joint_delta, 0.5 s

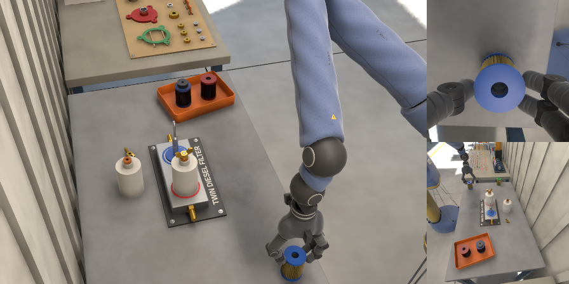R joints -36 135 37 140 -57 17 5, 512 -277 58, -2 1 -100, -97 22 2, 48, tips 0 -36 176, 15 36 178, -15 34 178. Torso joints 533. Base. Camera 1035 263 1164, -33 -63 -70, -89 46 1

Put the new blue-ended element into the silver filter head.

R614450476459426606400485t500510497i500490498m500493499 T501 B500500500
